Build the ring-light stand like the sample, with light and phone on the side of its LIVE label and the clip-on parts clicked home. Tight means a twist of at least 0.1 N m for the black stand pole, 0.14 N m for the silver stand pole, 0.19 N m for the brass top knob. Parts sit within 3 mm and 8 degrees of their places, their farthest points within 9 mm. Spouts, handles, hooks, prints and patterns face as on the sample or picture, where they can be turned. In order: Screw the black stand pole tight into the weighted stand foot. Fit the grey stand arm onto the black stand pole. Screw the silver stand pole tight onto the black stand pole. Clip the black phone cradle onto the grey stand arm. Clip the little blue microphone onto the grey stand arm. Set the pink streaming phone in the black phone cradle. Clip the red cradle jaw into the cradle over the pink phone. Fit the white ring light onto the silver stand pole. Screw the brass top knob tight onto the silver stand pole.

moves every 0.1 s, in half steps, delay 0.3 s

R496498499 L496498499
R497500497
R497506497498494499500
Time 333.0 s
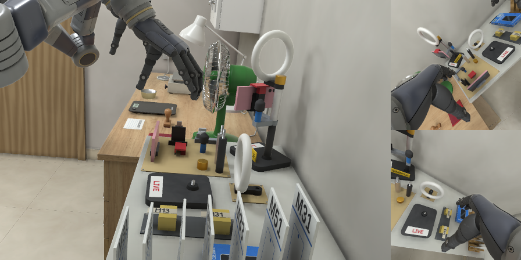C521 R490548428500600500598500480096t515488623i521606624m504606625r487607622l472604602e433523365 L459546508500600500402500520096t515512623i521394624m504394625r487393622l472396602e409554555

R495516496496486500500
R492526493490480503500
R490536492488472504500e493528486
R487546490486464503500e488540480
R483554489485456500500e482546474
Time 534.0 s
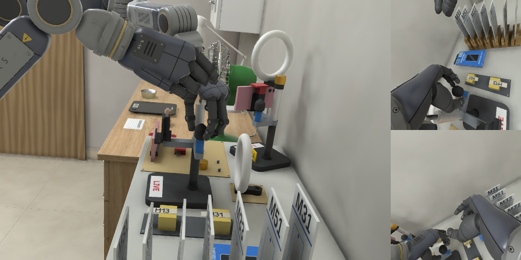C521 R504534397551550570581500441023t515520625i515573626m507544574r490540566l479539559e409568357 L509568425499600500429499570039t514480624i524426626m506427625r490459560l479461554e455516514

L497478501r500500502
L493464506500496500500t501495500i500506500m500506500r500500501l501500503
L484454513500490500500
L466450527500484500500t500495500e487462527
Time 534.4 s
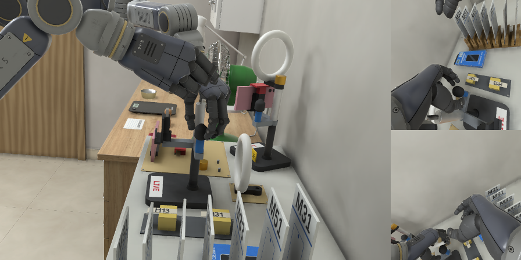C521 R505534397551550570581500441023t515520625i515573626m507544574r490540566l479539559e409568357 L509566425499600500429499570040t514481624i524426626m506426626r490460565l478461557e455516514

L446450550500478500500t500494499i499503499m500503499e473448552
L434458569500476500500t500499500i499500500m500500499
L432470579500476500500i500499500
L438484585500476500500m500499500e458502574
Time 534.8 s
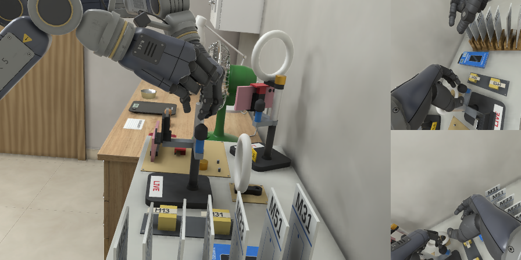C521 R505534397551550570581500441023t515520625i515573626m507544574r490540566l479539559e409568357 L503556431499600500421500561028t515475624i524432625m506432625r490460566l479461559e452507521

L443498589502476501500e458530574
L448512593501476503500e452540571
L456524594499476502500e445536568
L462534595500476500500e437528566
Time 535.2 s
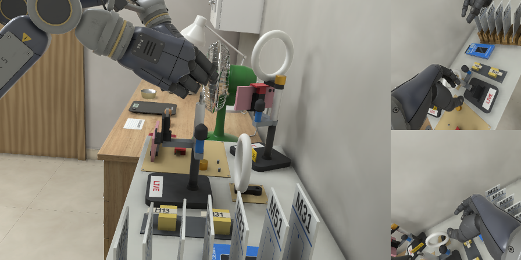C521 R504534397551550570581500441023t515520625i515573626m507544574r490540566l479539559e409568357 L489552450500600500411500546029t515475624i524431625m506431625r490460566l479461559e442506538

L468544593502478501500e433522561
L473552588502480501500
L481558585500480500500
L489564582500480500500
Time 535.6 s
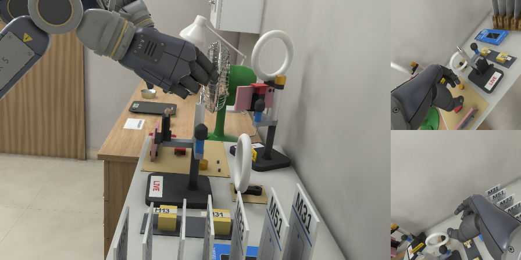C521 R504534397551550570581500441023t515520625i515573626m507544574r490540566l479539559e409568357 L481559471500600499404500529029t515475624i524431625m506431625r490460566l479461559e428512553

Re500500500 L492568579502480501500e441536528
L496572574502480501500e445534524
L499576566500482500500e454542514
L503568553500484500500e470538505
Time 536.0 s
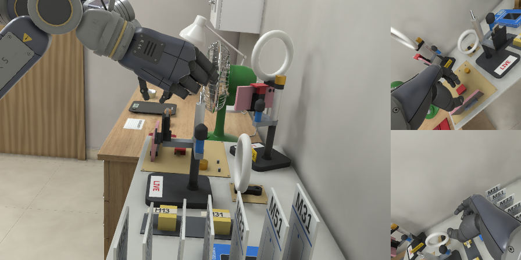C521 R505534397551550570581500441023t515520625i515573626m507544574r490540566l479539559e409568357 L479574490500600499401500514029t515475624i524431625m506431625r490460566l479461559e412521562

L502550533503486499500
L500528515503490499500
L499510504
L498500499
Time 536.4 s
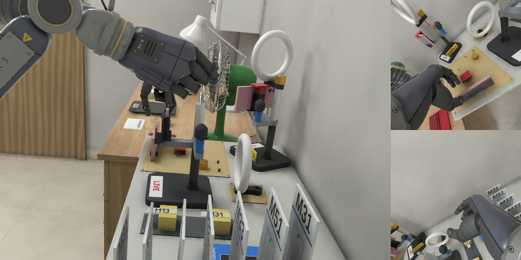C521 R505534397551550570581500441023t515520625i515573626m507544574r490540566l479539559e409568357 L479588501500600500400500501029t515475624i524431625m506431625r490460566l479461559e404529565

hold
hold
L500512500
L502524501500502500500
L502528501
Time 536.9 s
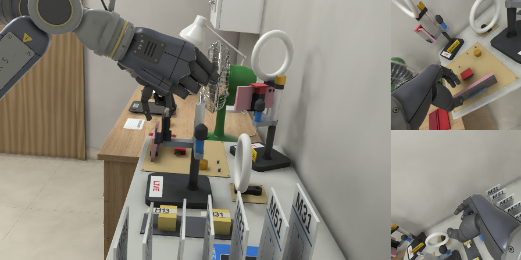C521 R505534397551550570581500441023t515520625i515573626m507544574r490540566l479539559e409568357 L479590502500600500400500499029t515475624i524431625m506431625r490460566l479461559e404530564

L500528500
L498522499
L496512499
hold
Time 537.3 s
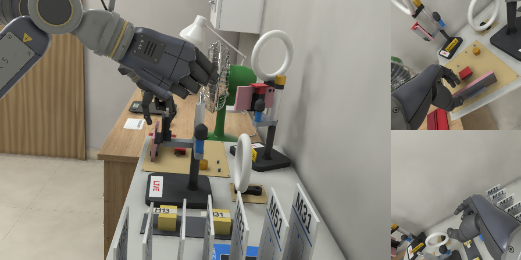C521 R505534397551550570581500441023t515520625i515573626m507544574r490540566l479539559e409568357 L480595502500600500400500500029t515475624i524431625m506431625r490460566l479461559e404534564

L498500499
Lt500496500i500504500m500503500
Lt500495500i500505500m500504500
Li500505500m500504500
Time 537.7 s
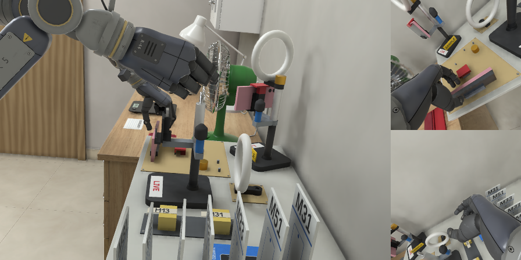C521 R505534397551550570581500441023t515520625i515573626m507544574r490540566l479539559e409568357 L480598502500600500400500500029t515475624i524431625m506431625r490460566l479461559e404535564

Lt500496500i500505500m500504500
Lt500496500i500505500m500504500
Li500505500m500504500
Lt500496500i500505500m500504500
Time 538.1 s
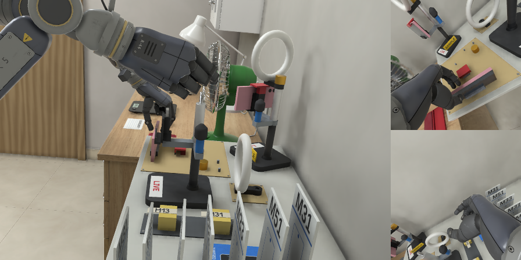C521 R505534397551550570581500441023t515520625i515573626m507544574r490540566l479539559e409568357 L480598502500600500400500500018t515470624i524437625m506436625r490460566l479461559e404536564

Lt500496500i500505500m500504500
Lt500496500i500506500m500504500
Lt499500500m500504500
Lt500501500i500500499m500504500
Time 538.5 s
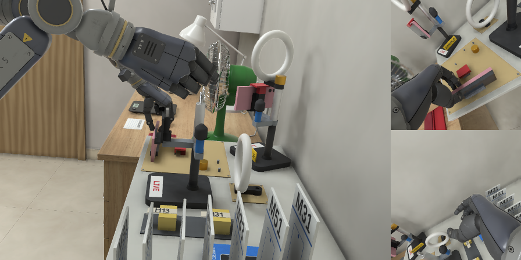C521 R505534397551550570581500441023t515520625i515573626m507544574r490540566l479539559e409568357 L480598502500600500400500500008t515465624i524443626m506441625r490460566l479461559e404535564

Lm500505500
Lm500505500
Lt501484495i498508498m500505497r500500499
Lt503469487i497515495m499510493r500500497l500500498
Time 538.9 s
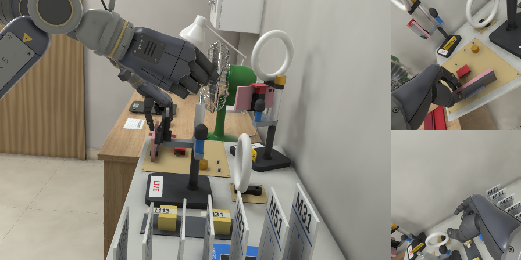C521 R505534397551550570581500441023t515520625i515573626m507544574r490540566l479539559e409568357 L480598502500600500400500500007t515467625i524444625m506445625r490460566l479461559e404535564

Lt505460479i496519491m498516489
Lt505463480i495519491r500500497l501500497
Li496520491m498517490r500500497
Lt505464481l501499498
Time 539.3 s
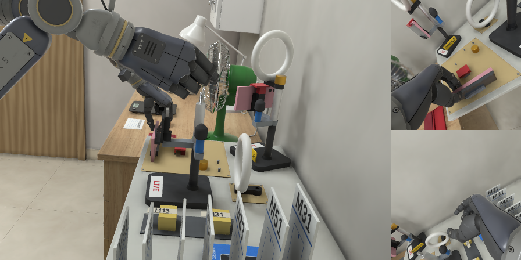C521 R505534397551550570581500441023t515520625i515573626m507544574r490540566l479539559e409568357 L480598502500600500400500500002t515464624i523446625m507446625r490460563l479461558e404535564

Lr500500497l500500498
hold
Lr500499497l500500498
L498488499
L496476499
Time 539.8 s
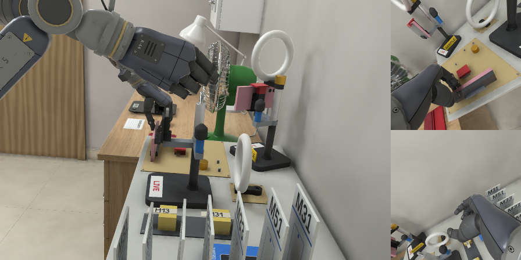C521 R505534397551550570581500441023t515520625i515573626m507544574r490540566l479539559e409568357 L480598502500600500400500500002t515463624i522446626m506446625r490460560l479461554e404536564

L495466496500500500500i496520490r499499498l500499499e507474503
L492456493
L477450476497500501500
L461448457r500498499l500499499
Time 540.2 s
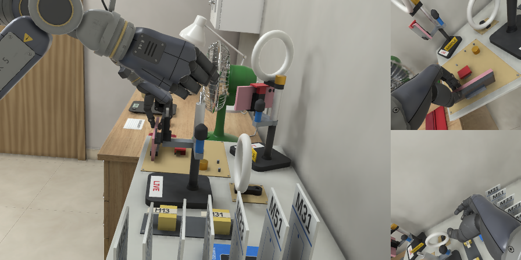C521 R505534397551550570581500441023t515520625i515573626m507544574r490540566l479539559e409568357 L480594502500600500400500500002t515463624i523446626m506446625r490459557l479460553e404533564

L455446441498498499500i493518491
L456446431498496499500e551484486
L466446424e572480475
L473446421497498501500e588476457
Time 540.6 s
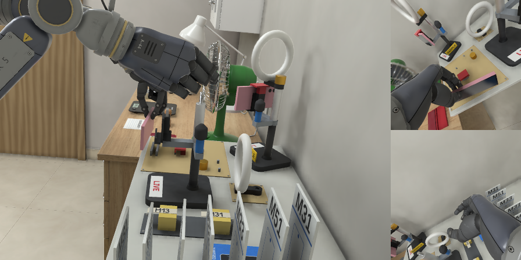C521 R504534397551550570581500441023t515520625i515573626m507544574r490540566l479539559e409568357 L473583494500600498400500499002t515464624i526447625m507446625r490457556l478459551e407529564

L486446417e596474448
L495448416497498501500e596474437
L509448418e592472427
L522450418497498501500e582476423
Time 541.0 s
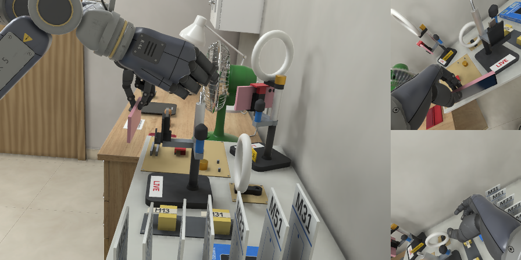C521 R505534397551550570581500441023t515520625i515573626m507544574r490540566l479539559e409568357 L468572477500600497400500498002t515464624i525447625m506446625r490457556l478459551e425524555

L535454422e566478425
L547458426498498499500i494520490e556476425
L556466434498498499500e544482433
L559474444496498499500e532488442
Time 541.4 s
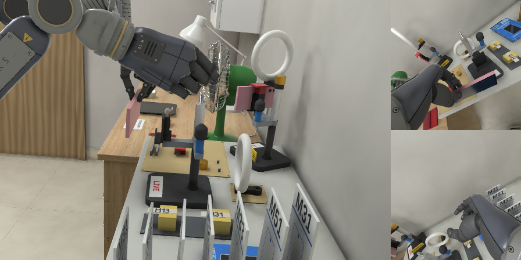C521 R505533397551550570581500441023t515520625i515573626m507544574r490540566l479539559e409568357 L472561459499600496400499496002t515464624i525447625m506446625r490457556l478459551e443518538

L545490462496498499500e520496461
L530502479e511502478
L514502493
L500500500498500499500
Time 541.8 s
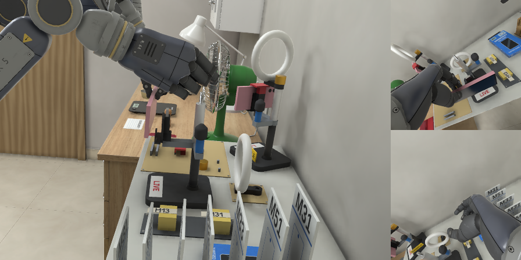C521 R505534397551550570581500441023t515520625i515573626m507544574r490540566l479539559e409568357 L484556446499600494400499494002t515464624i524447625m506446625r490457556l478459551e451515526

hold
hold
L497500501497496497500
L497504501495494496500
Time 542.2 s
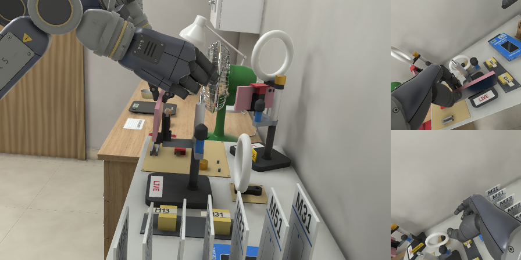C521 R504534397551550570581500441023t515520625i515573626m507544574r490540566l479539559e409568357 L486557445499600494400499494002t515464624i524447625m506446625r490457556l478459551e451515525

L497504501495492496500
L497502501497492497500
L496500500499496497500
hold
